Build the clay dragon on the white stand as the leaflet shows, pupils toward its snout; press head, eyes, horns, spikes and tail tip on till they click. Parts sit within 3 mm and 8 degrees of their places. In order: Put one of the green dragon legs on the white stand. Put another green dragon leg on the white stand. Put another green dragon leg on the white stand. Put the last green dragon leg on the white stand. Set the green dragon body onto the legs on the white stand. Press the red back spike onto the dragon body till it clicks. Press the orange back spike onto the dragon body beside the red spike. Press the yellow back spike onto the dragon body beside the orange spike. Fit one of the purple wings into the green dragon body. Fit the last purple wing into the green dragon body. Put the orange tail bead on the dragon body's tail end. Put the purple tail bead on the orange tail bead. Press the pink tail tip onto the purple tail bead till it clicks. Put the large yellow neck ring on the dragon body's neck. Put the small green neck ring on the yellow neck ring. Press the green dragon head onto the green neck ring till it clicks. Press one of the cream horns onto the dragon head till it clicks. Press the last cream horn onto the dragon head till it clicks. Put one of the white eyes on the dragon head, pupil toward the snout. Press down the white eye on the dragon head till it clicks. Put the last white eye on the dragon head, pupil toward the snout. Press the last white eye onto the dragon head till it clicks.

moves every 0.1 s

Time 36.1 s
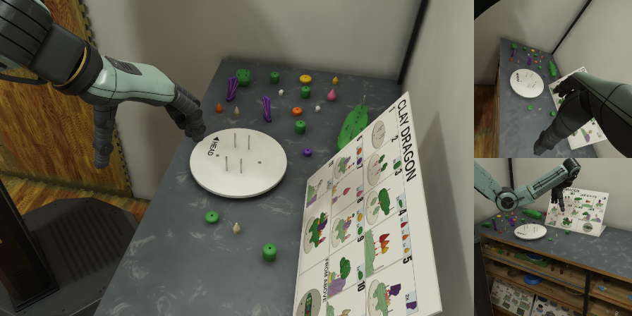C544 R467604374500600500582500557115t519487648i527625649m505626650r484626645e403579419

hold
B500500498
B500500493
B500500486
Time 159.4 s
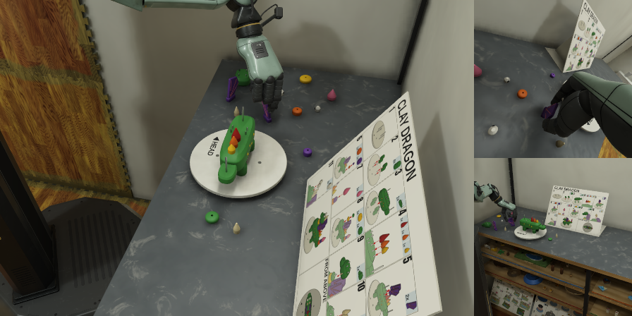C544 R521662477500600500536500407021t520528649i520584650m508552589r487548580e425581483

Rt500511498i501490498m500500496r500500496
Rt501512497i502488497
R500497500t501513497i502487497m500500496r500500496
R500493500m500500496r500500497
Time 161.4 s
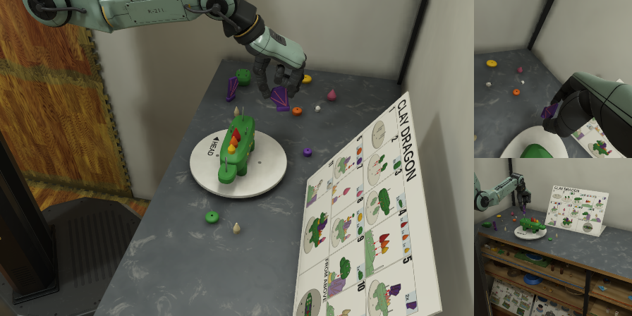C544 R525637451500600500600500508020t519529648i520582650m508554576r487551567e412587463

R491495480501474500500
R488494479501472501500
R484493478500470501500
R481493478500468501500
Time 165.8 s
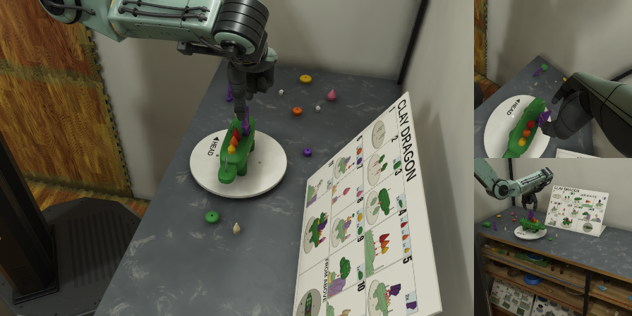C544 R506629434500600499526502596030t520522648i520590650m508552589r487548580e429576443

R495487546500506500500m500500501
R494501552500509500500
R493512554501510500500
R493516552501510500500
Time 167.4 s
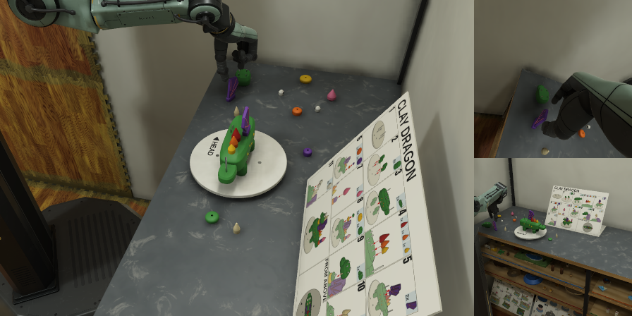C544 R500653499499600500560501580030t519522648i520590650m508552590r487548580e400591471

hold
R500504500
R500510500
R500514500500499500500
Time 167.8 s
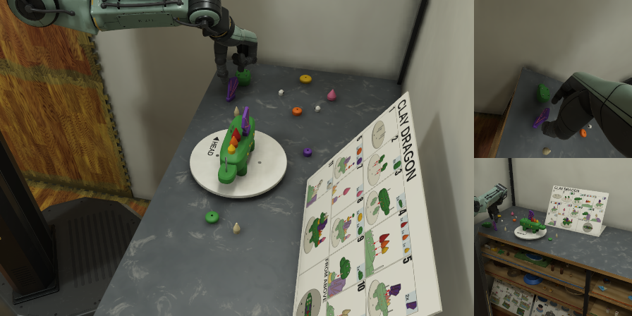C544 R500656498500600499560501580030t519522648i520590650m508552590r487548580e400591471

R500516500
R501514500
R500511500500500499500
R500508500
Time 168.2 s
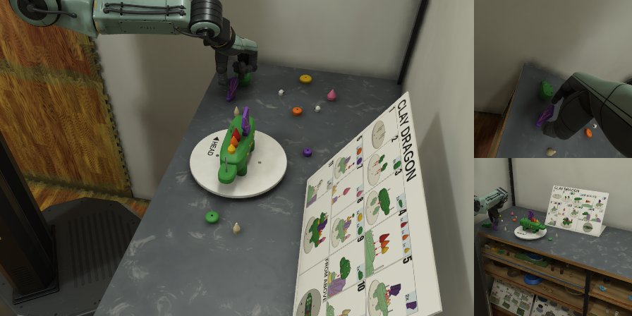C544 R500661498500600500560500580030t519522648i520590650m508552590r487548580e401591471

R499506500
R500503500
hold
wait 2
Rt500503500i499496500
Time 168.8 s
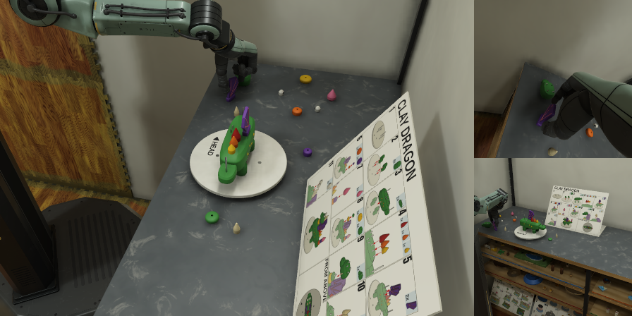C544 R500663498500600499560500580030t519522648i520590650m508552590r487548580e401591471

R499499500t500504500i499495500
Rt500504500i500495500
Rt500504500i501494500
Rt500503500i501494500
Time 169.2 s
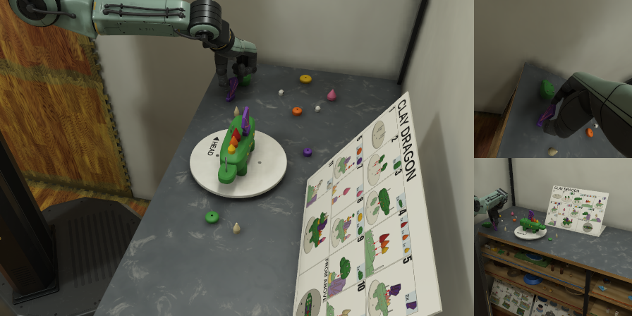C544 R500662498500600499560500580023t519527648i520585650m508552590r487548580e401591471

Rt500503500i500494500
Rt500502500i500497499m500500499
R500500500t501507499i501493498m500500497r500500497
R500497500t501512498i502488497m500499496r500500496
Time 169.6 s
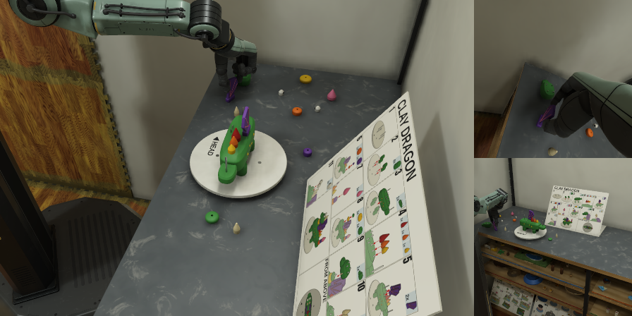C544 R500662498500600499560500580021t519527649i520582650m508552588r487548578e401591471

R500492500500501500500t501513497m500500496
R500482498500505500500t501514497i502488497m500500496r500500497
R500472494501508500500m500500496r500500497
R500466482501510500500i501489498m500500496r500500497
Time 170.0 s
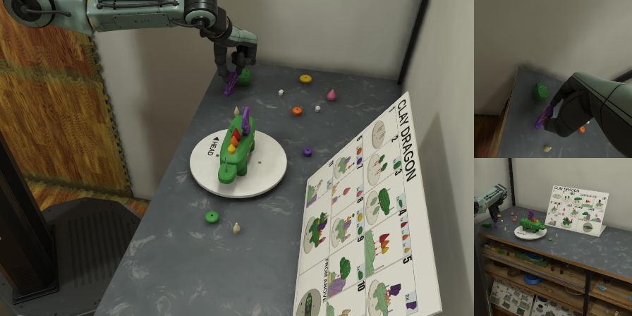C544 R500653496501600500567499575016t520531648i521579649m508552582r487548574e398592471

R499467471500512500500m500500496r500501497
R500476472500521501500m500500496r500501497
R500487478500530501500t501511498m500500496r500501497
R500492481499533500500
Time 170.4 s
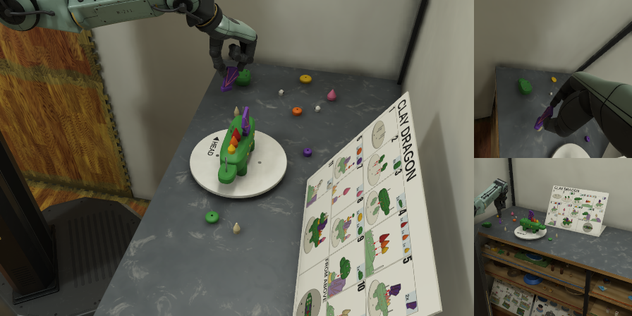C544 R499643485500600501589500546016t520531648i520579650m508552577r487550570e390593471

R500493482499532500500m500501498r500501498
R500493480499532500500
R500494477499533500500i502489497m500501499r500501498
R500494474499534500500
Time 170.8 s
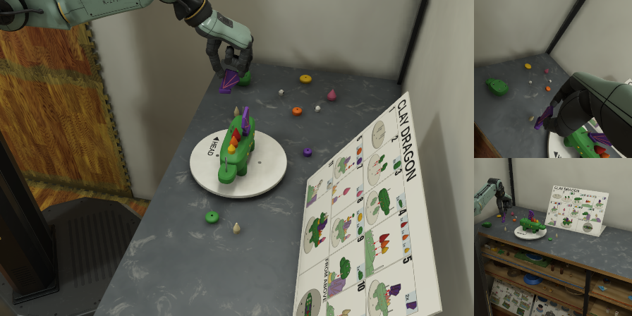C544 R499640475500600501600500498016t520531648i521579650m508554576r487551568e384593471

R500493471499534500500
R501492469499535499500
R501493467499536500500
R500494466499537500500
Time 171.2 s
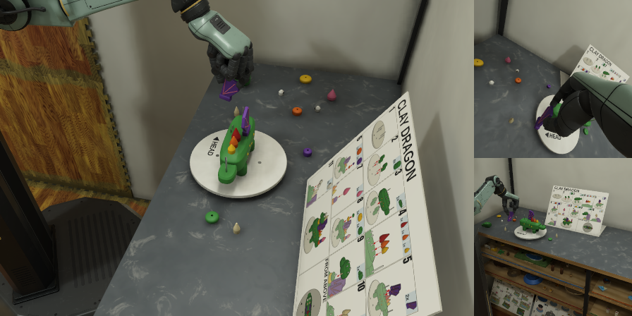C544 R499637461500600501584500446016t520531648i521579650m508554575r487551567e385593471

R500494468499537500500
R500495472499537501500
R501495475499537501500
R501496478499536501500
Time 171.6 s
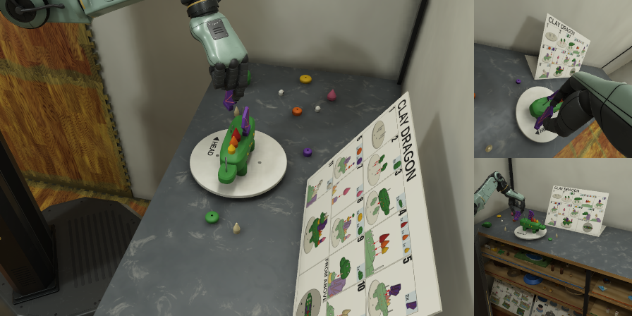C544 R498635449501600501542501409016t520531648i521579650m508554575r487551567e394592472

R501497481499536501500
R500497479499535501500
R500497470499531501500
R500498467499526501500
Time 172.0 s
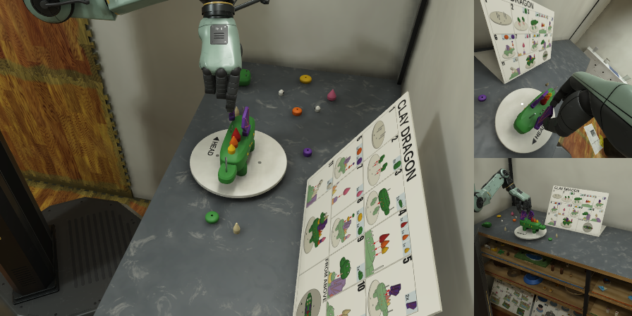C544 R498634437501600500494500400016t520531648i521579650m508554575r487551567e408589471

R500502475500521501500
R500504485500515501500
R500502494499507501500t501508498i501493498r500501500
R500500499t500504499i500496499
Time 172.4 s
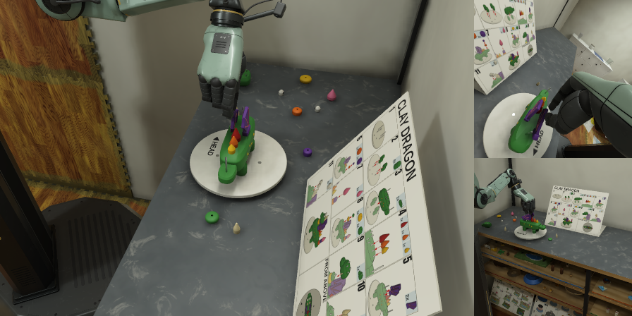C544 R498635432500600500476500403000t521542646i522568647m508554575r487552567e416586469

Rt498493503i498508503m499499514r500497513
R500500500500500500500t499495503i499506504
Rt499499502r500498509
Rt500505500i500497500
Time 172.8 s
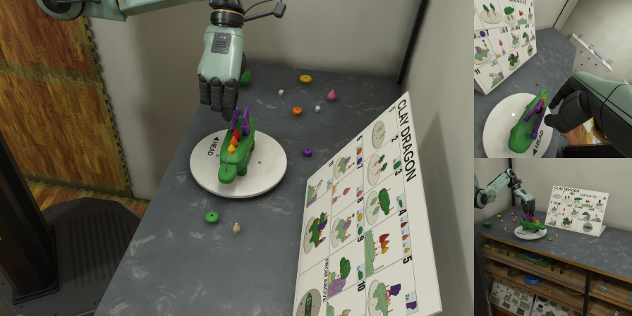C544 R498635432500600500475500403005t520539649i521573651m508552589r487548580e416586469

Rt500499500i500501500
Rt500494500i499506500
Rt500490500i499510500
Rt500490500i498511500
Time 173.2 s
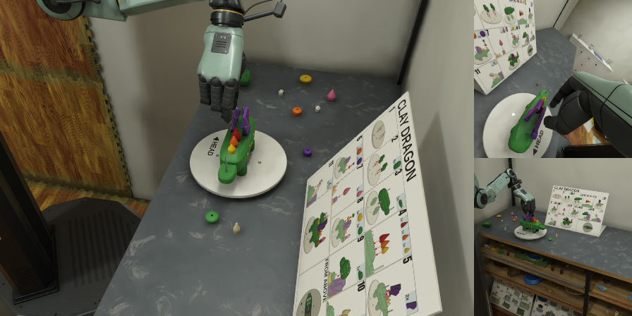C544 R498635432500600500476500403015t519533649i521580650m508553589r487548580e416586469

Rt500489500i499511500
Rt500490500i499510500
hold
hold
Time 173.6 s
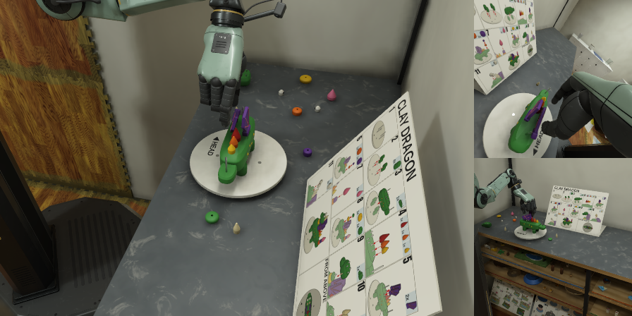C544 R498635432500600500476500403031t519522649i520591650m508553589r487548580e416586469

hold
hold
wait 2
R501498505494497498500t500498500i500502499
R503496509488494496500t500494500i500506499
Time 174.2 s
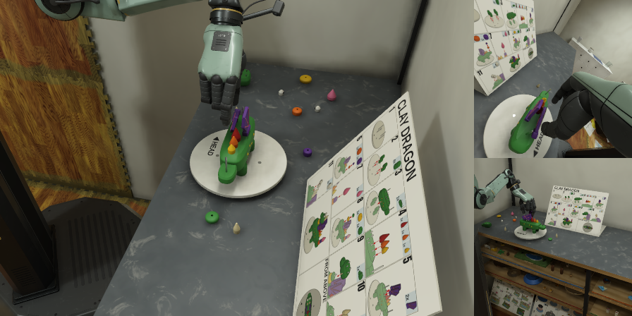C544 R498634433502600494479494402033t519520649i520593650m508553589r487548580e415587470

R504496512482492494500t500491500i500509500
R504497513480491493500t500489500i500510500
R503504511485492494500t500491500i500508500
R502510507491495496500
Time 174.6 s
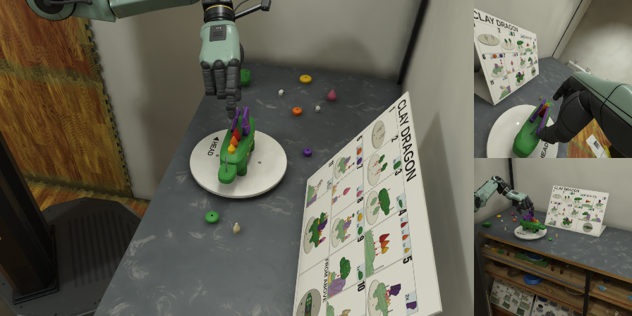C544 R500634437512595471489472405051t519508649i520604650m508553589r487548580e408589474

R501508503
R500503501499499499500
hold
hold
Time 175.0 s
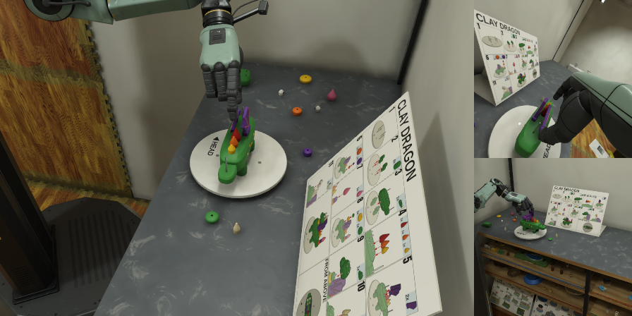C544 R501635437514594469490470405053t519507649i519605650m508553589r487548580e406589475

R501504501
R503509502
R502511501
R500511500
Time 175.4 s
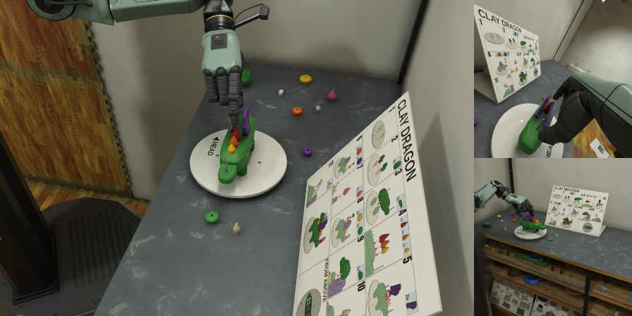C544 R501639437514594469490470405053t519507649i519605650m508553589r487548580e407589475

R498510498501500500500
R497508498
R497505499
R499502499
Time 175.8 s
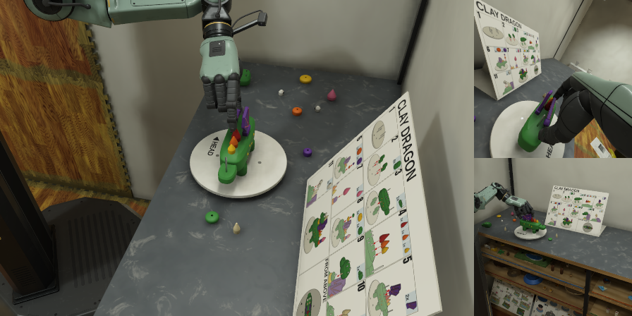C544 R500642437514594469490471405053t519507649i519605650m508553589r487548580e406589474

hold
hold
Rt500504500i500497500
Rt500507500i500494500
R500500500i500494500
